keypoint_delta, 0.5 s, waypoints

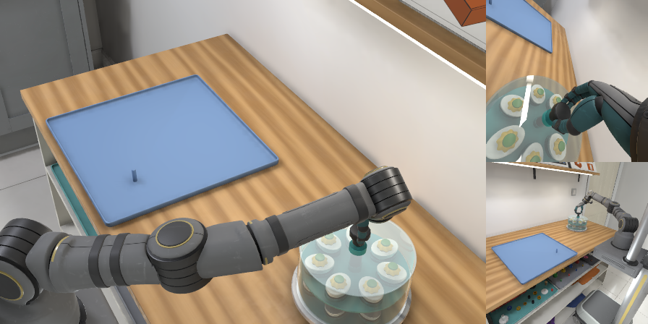R 212 849 831, 0 100 -1, 12 1 99, 30, tips 13 18 104, 20 60 105, 6 60 105. Base. Camera 1021, 0 64 77, 100 0 0

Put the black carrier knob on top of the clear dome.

R500500500483501521515501478t501516496i499491498m500492498 B500500500
